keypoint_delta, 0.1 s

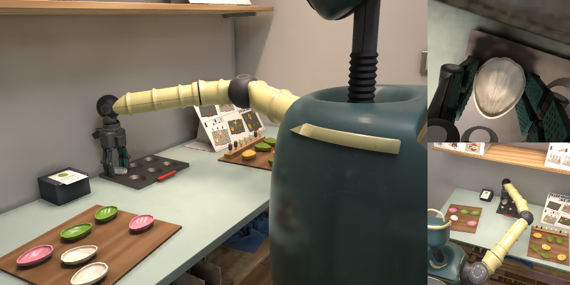R -383 480 1307, 0 100 0, 60 0 80, 57. Base. Camera 514, -1 29 96, 100 5 0

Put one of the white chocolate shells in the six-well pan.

R501500500492500490508500511 B500500500
